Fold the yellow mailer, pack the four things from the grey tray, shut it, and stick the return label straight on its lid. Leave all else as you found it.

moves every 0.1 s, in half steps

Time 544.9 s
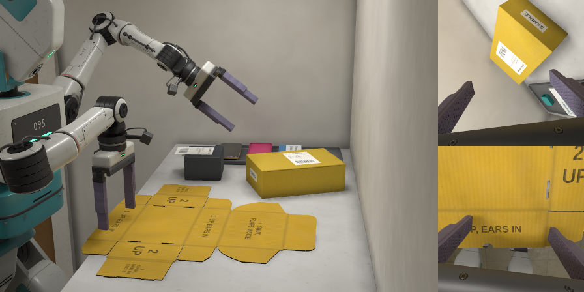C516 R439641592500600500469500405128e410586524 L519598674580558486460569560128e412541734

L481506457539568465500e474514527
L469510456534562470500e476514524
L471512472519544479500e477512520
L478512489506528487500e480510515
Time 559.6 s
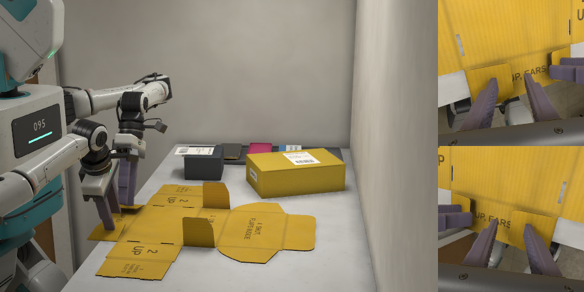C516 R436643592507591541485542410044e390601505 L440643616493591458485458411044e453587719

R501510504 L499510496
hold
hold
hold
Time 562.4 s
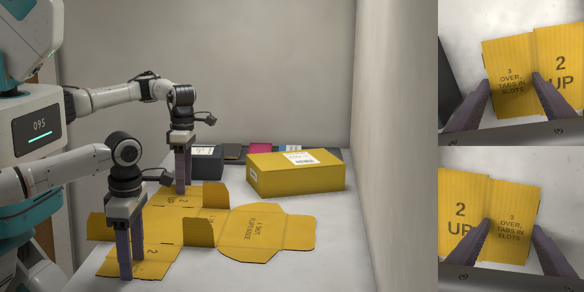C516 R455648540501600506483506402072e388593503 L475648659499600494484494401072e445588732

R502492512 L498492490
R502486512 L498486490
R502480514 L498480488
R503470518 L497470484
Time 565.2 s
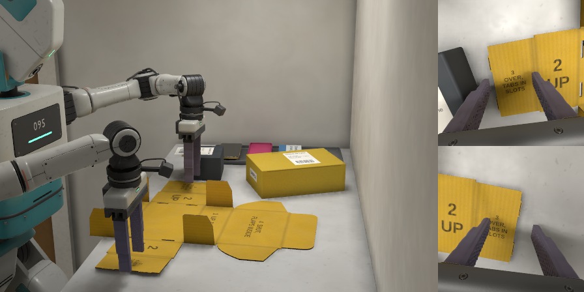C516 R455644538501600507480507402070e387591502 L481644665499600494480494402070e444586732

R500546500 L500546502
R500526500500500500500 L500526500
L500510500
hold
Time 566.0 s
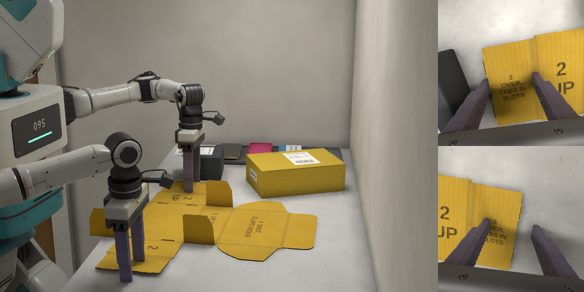C516 R455648538501600506480506402070e387593502 L481649663499600495480495402071e445588732

R502504510 L495500468
R503504516 L496500474
R504502522502500500500 L496500478
R503502518 L498500486
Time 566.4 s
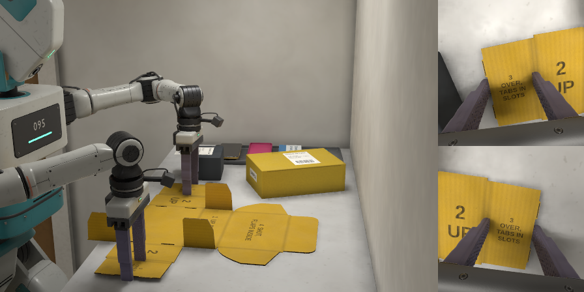C516 R456649539501600505480505402072e388593503 L480649658499600495480495402071e447588729

R502498514 L498498490
R502494514 L499494492
R502490514 L498490490
R502486514 L498484488
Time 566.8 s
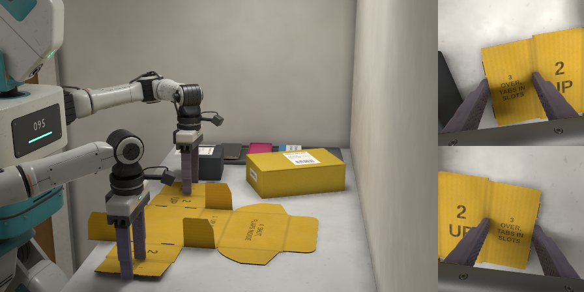C516 R456647540501600505480505402072e389593503 L480647658499600495480495402072e447588728

R505480515 L498480486
R505472517 L497472484
R506466523 L497466480
R505460532 L493460471
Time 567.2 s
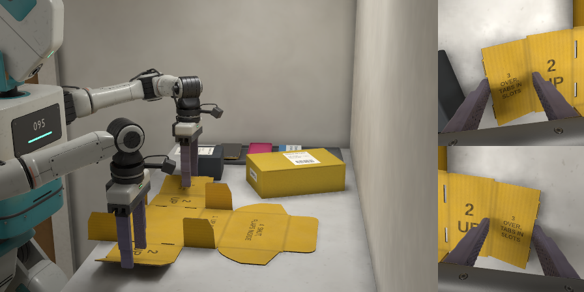C516 R456641541501600505479505402072e390591504 L480641656499600496480495402072e448586727

R509454541 L492456463
R511456553 L490458449
R512462561 L488464441
R513472565 L487470435e520476458
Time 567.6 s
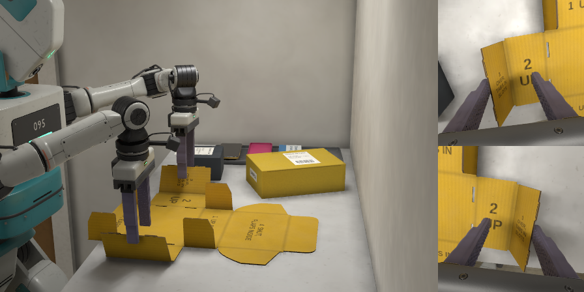C516 R458632552501600506480506402071e396586509 L478632646499600494480494402071e452582720

R512478559506502499500 L491478443494498501500
R505472503516510497500 L504474497485490505500
R495470442528518497500 L518470558473482508500
R489496405534526498500 L525496593467474511500
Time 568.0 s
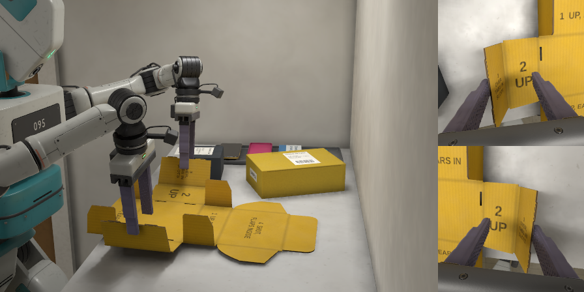C516 R458627548504598520471520406070e394586507 L479627649496598480490480403070e450581723

R490526400531528501500 L526526597472472513500
R494526436518518501500 L518526562483482509500
R496510478 L506510521
hold
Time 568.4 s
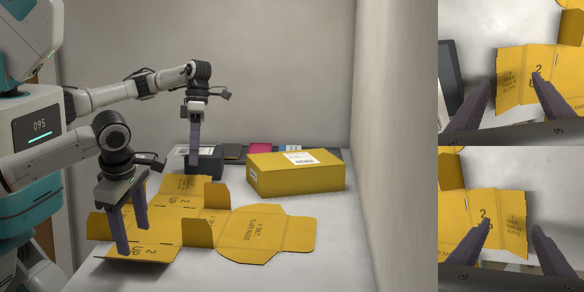C516 R457631537506595531461531413070e383591500 L482631660493595469502469405070e440587736

hold
hold
hold
hold
R500500502
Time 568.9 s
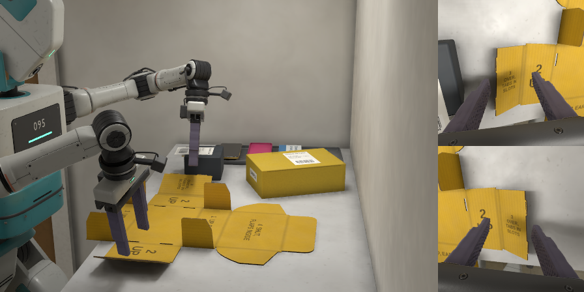C516 R457631537506595530461530413070e384591500 L482631660494595470502470405070e441587736

hold
hold
hold
R499544506514498498500e482520489 L490542491486498502500
R501580518526498496500 L481578481474498504500e463528536
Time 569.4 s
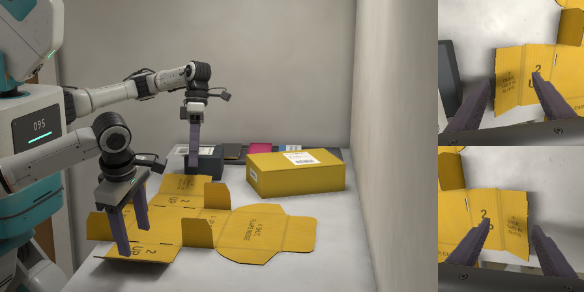C516 R457634538507594534462534414070e382592499 L482634659493594466502466406070e439589738

R504560538522498496500 L482560462480498503500e479518522
R509518557 L487522443
R510512559486498502500 L488514441514502498500
R507520556466494503500 L489520447531506493500
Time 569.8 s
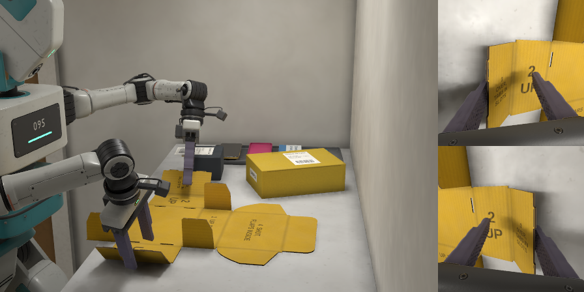C516 R459643548507592539464538415070e384596500 L478643649492592462503462407070e441591736

R502526548456480501500 L487526456540520485500
R497528543455468499500 L481528460540534483500
R498520535467474499500 L485520468531528489500
R500508526482488501500 L492508475519512495500
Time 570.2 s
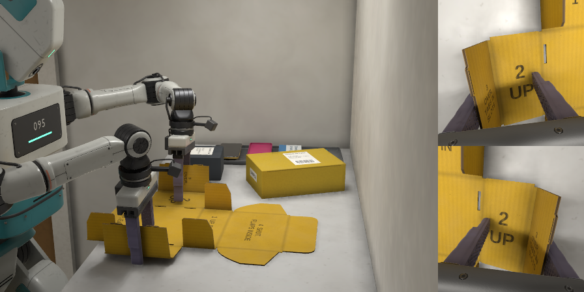C516 R459648558502599510479510403071e396593509 L475648641498599490483490402071e453587719

R503500516492496501500 L497500484
R502492512500498500500 L498492490
R502484512 L498482490
R502476512508500499500 L498474488494500501500
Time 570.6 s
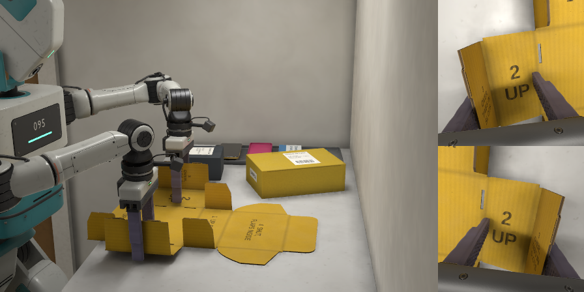C516 R459647559501600505481505402072e399591511 L474647640499600495482494402072e455586715

R503466516510500498500 L497466484492500501500
R503458520 L497458480492500501500e498480500
R505452530 L495452470
R508448539504500499504 L494448461494500501503
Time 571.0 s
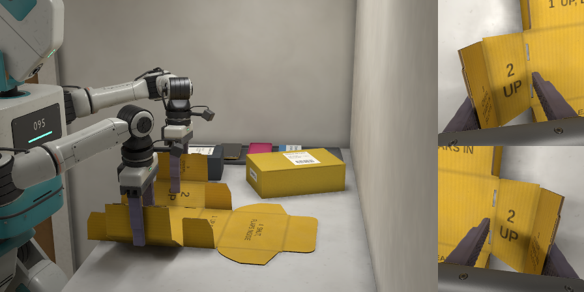C516 R459639562502600509481509402070e400588512 L474639637498600491482491402071e455582713

R511448555510500498500 L491448447490500502500
R511454569518500497508 L489454433484500503508
R515468577524500496500 L487468421476500504500
R514482571524500496503 L488482429476500504508
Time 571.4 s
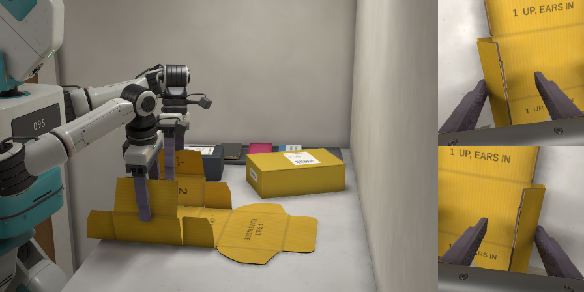C516 R462628577504598520482520404079e405585517 L471628622496598480482480404079e457580706

R503498516508500499500 L498498486492500501500
R492510451492500501500 L508508547508500499500
R488526425484504503500 L514526575516496497500e486502539
R489538431485506505500 L515540568516492497500e487502533
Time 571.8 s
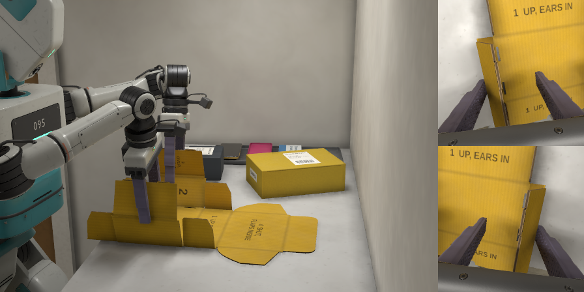C516 R461630572504598518481519404082e402586515 L472630627497598482483481403082e456581710

R495530458490506504500 L509530541510494500500
R497512484
R500500498498500500500 L500500502502500500500
R500500500
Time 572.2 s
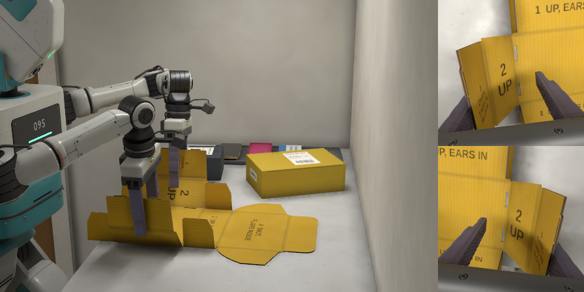C516 R461634566503599514478514403082e401587513 L473634632497599486485486402082e455581712

R500492498 L500494502
R498456486 L502458514
R496414478 L506418521
R494394487e491426508 L505398515
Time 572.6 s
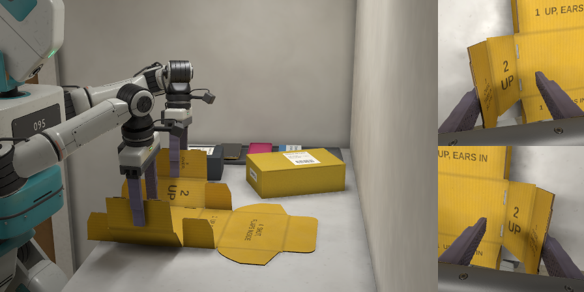C516 R460625564503599514478514403082e401583513 L474625635498599486485486402082e454578713

R490398502500504500503e488410514 L504402497502502502528
R478424514496524503500e486424512 L510428464509502505500
R465458524493546505500e482436511 L517460432517504507500e515440390
R454486530489562506500e481450509 L523502417522506511500e508444373
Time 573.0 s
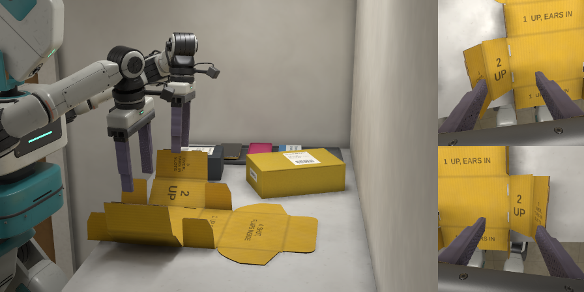C516 R456608566503599510461511409085e397566516 L476609628494600493484492402082e456567699

R447500535489568506500e487464508 L521536420518506513500e508478373
R448508541489570508500e496472513 L516568435512504514500e512520401
R454514544491572508500e503474520 L508590450507500517500e515544431
R458522553496572503500e503476520 L506600461503500518500
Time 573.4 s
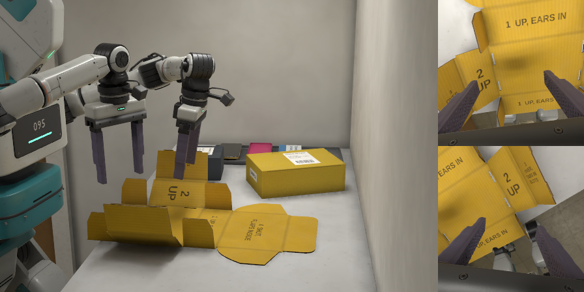C516 R445610575501600500420501440085e396559519 L479622613482598504481501402110e458568676

R461528561500572498500e501478518 L503594467501500516500
R466532566501572496500e506478523 L499558480
R473534569503572495500e513482530 L499520494
R476542565503568495500e519492531
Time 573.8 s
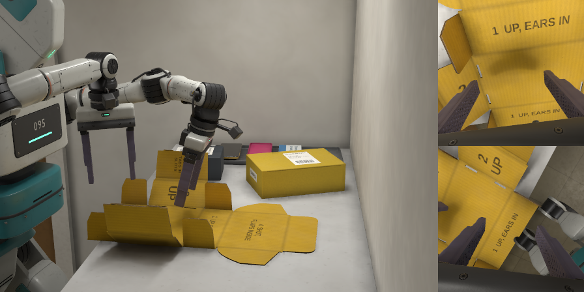C516 R438615587503600499401503484085e398554525 L479634608474597505481500402110e459576670

R480554554503560495500e523500529 L502500500500500500500
R487578534502536498500e523514517
R495590517502512500500
R499560504
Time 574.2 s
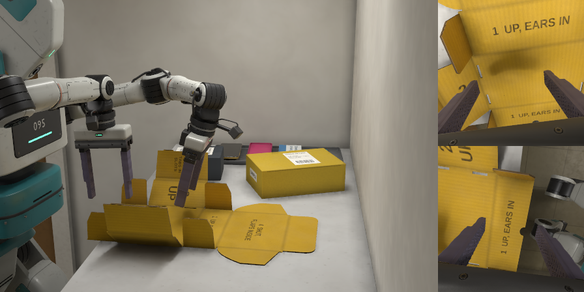C516 R435632597505600498402506519085e403556529 L479635608474597505481500402110e459576670

R500520500 L500500500
hold
hold
hold
hold
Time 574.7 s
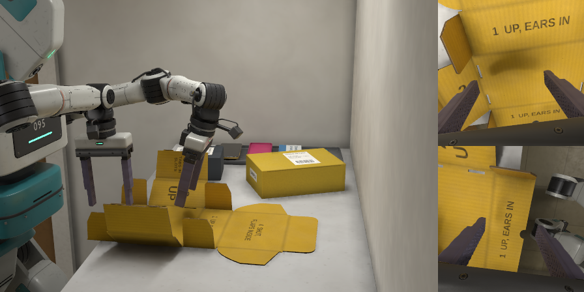C516 R435635597505600499402506519085e403558529 L479635608475597505481500402110e459576670

R502536500498500490500 L502544500
R504568499497500482500 L504588501
R504570501497500484500 L498590502
R506550501498500490500 L490564502
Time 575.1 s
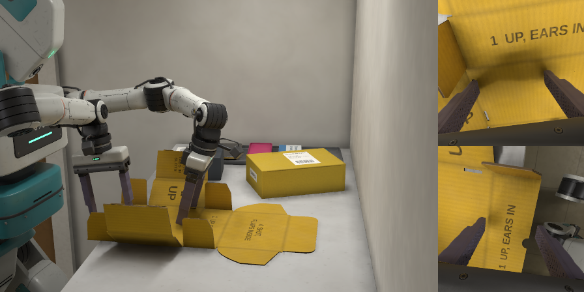C516 R435644597513599497403514518085e405560529 L480647609474596505481500402110e460582671

R514526498499500494500 L490540502
R523510494
R519498495
R510490498
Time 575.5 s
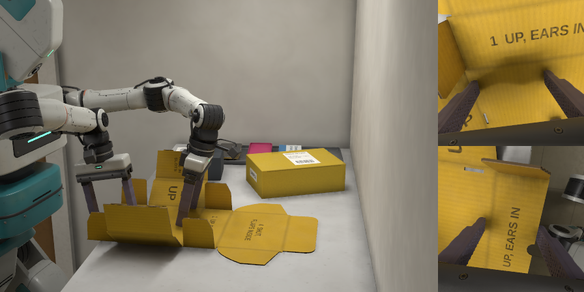C516 R437649597517599497403517518085e407562530 L480648609477597504481500402110e461582672

R512478498
R514468498500500498500
R520456497498500490500e484470499
R529448493497500484500e480464499
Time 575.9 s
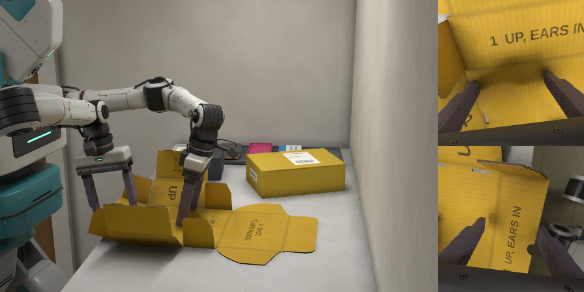C516 R438643597519598496403519518086e405559530 L480648609477597504481500402110e461582672

R541450491497500480500e482470501
R553464489497500482500e488482502
R567494487499500496500
R567526489503500516500
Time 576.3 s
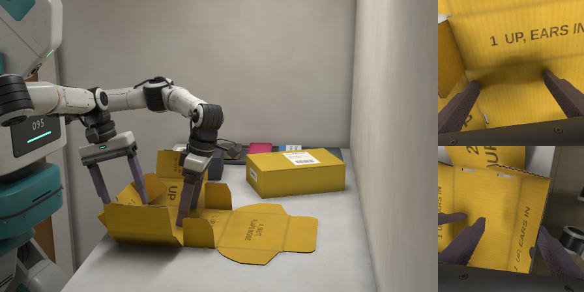C516 R447636595526596495405526518086e403556530 L480648609477597504481500402110e461582672

R555550491507500531500
R543564491508500537500
R527562494505500532500
R514548498503500520500
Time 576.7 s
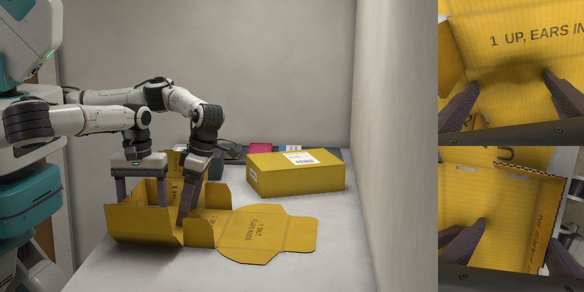C516 R455646594504600499402504519085e412569534 L480648609477597504481500402110e461582672

R508528499501500508500
hold
hold
hold
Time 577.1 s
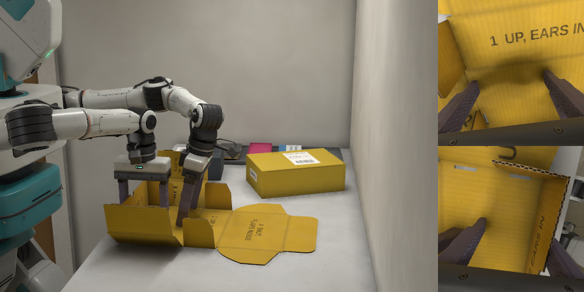C516 R455649594500600500402500519084e412570534 L480648609478597504481500402110e461582672

L496496501501500508460
L504452501501500504460
L526418508497500482460
L545412517494500462500
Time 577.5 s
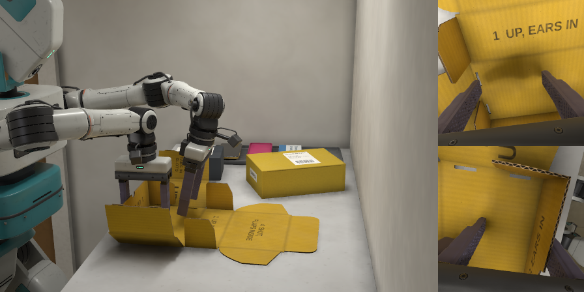C516 R456649594501600500402501519084e412569534 L481639610482598504481500402091e460577674

L565432524493500455460
L581452525491500457460e488456553
L592472528493500469460
L598490529497500482460
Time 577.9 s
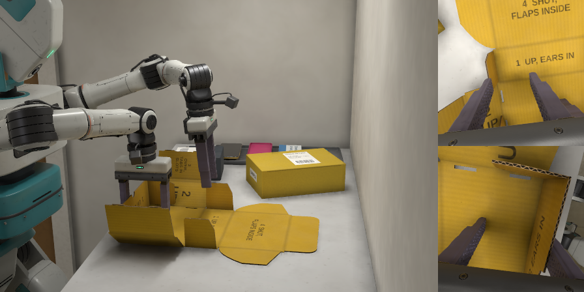C516 R456649594501600500402501519084e412570534 L498626615512599497481500402051e458568684

L598516527498500490460
L587534522499500494470
L553528516
L519514505
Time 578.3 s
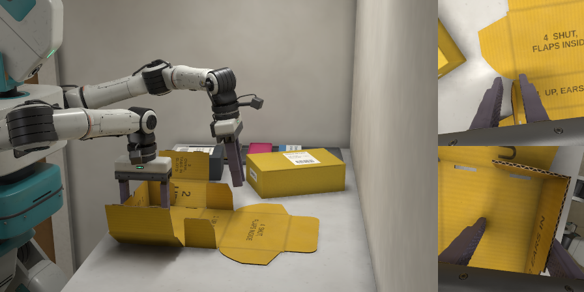C516 R456649594501600500402501519084e412569534 L514630620517599497482500402028e459572682

hold
hold
hold
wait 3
L504506499
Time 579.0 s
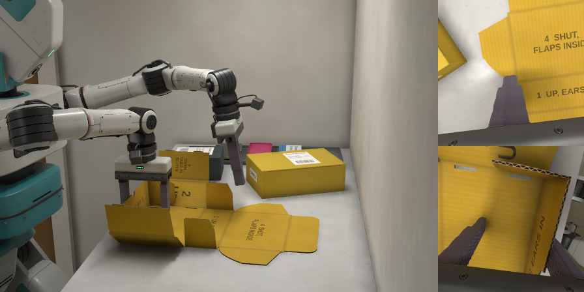C516 R456649594501600500402501519084e412569534 L515630620517598497481500402000e459572682

hold
L504506497
hold
hold
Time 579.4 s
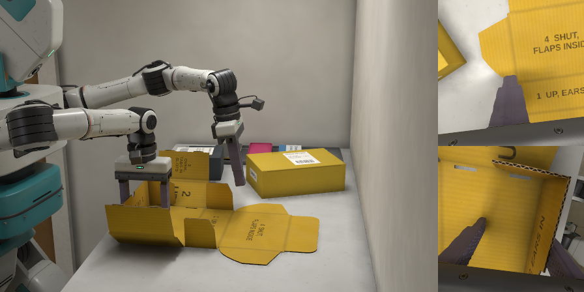C516 R456649594501600500402501519084e412569534 L515631620517598497482500402000e459572682

R498520498502500512500 L498530502
R498518498502500514500 L492554503
R500518498502500514500 L488542504
L484510503500500502500
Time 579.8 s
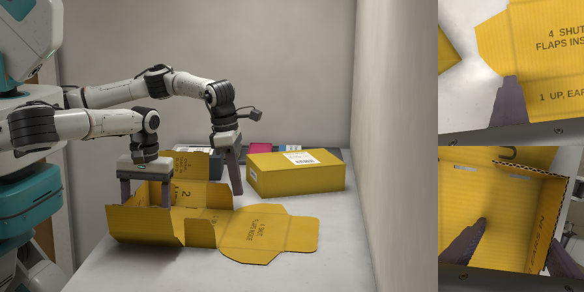C516 R456648594498600500402498519084e413570534 L513638620517598497482500402000e460575685

L482488503
L478478504501500506500
L470474503501500508500
L462474504501500508500
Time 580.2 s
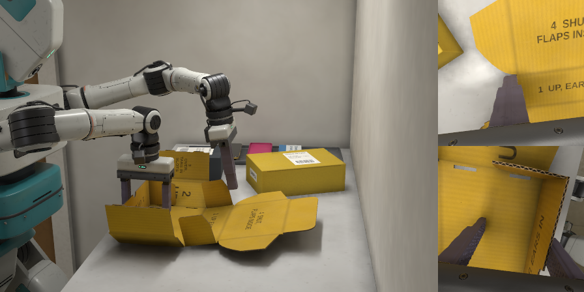C516 R456648594497600501402497519084e413570535 L509633621516599497482500402000e459573687

L455480507504500510500
L451484508504500512500
L448492506502502512500
L447498509502502510500
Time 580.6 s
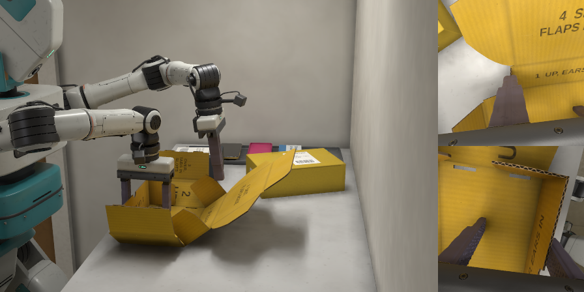C516 R456648594497600501402497519084e413570535 L500628623511599498482500402000e458570690

L447506511502500510500
L449512508504500510500
L451518508504500510500
L453522508502500510500e497500519
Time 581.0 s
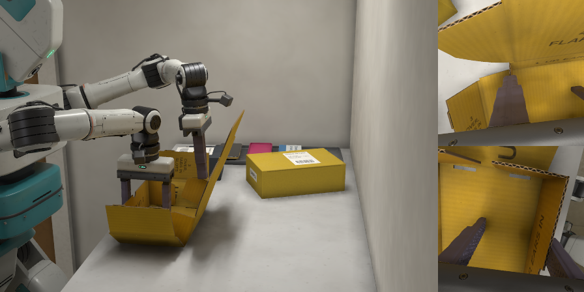C516 R456648594497600501402497519084e413570535 L490628624508600499482500402000e457569695

L451524510502500512500
L449520510502500512500
L455516507
L461518508
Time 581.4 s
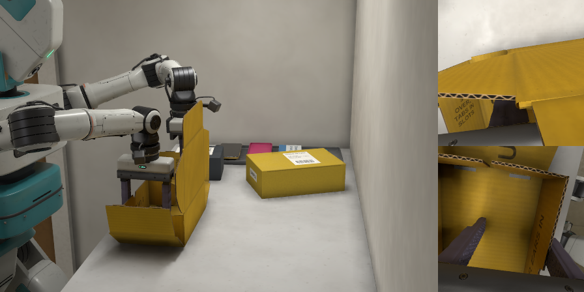C516 R456648594497600501402497519084e413570535 L479631626502600499482499402000e457570699

L465522508
L467526509
L481522505
hold
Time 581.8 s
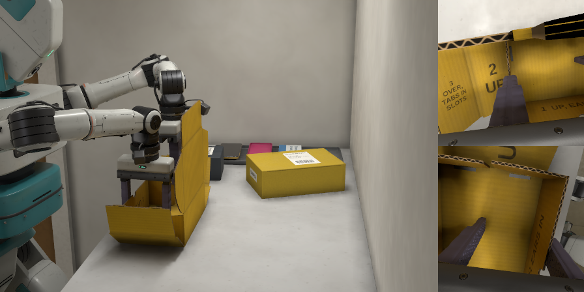C516 R456648594497600501402497519084e413570535 L473633628502600499482500402000e456570702

hold
R490476500500500500500 L497514494
R482430501499500496500 L494516491
R486396502499500496500 L495518493
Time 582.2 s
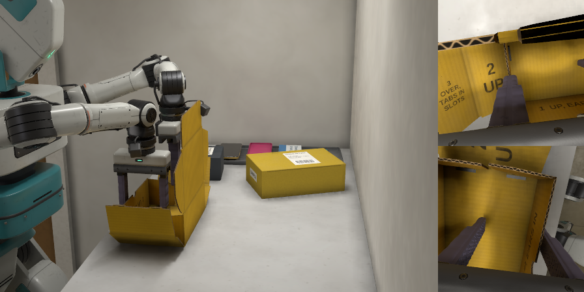C516 R455641594500600500402500519085e410566533 L472633627501600499482499402000e457570701

R493392495500500498505e476448502
R501404469500500498500e469454487
R507418442499500494500
R511436419501500492500
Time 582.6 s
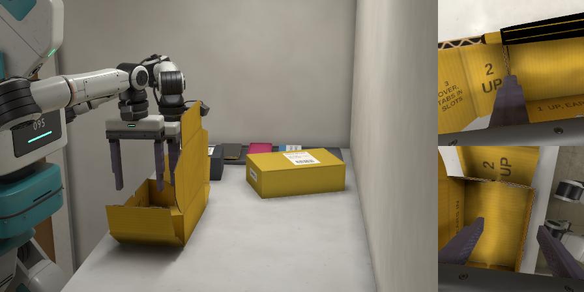C516 R454620587504600500402504519090e404557530 L472633626502600499482499402000e457570700

R511454405503500491500
R508470399505500495500
R504478398510500498500
R501488396514502502500
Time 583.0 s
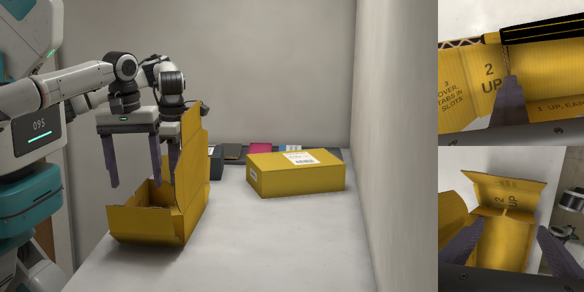C516 R455612566508600505402507519090e393559516 L472633626502600499482499402000e457570700

R501496396519504503500e448530444
R500510403525506504500e453538449
R500526411530508509500e462548455
R500560447534510521500e494552475
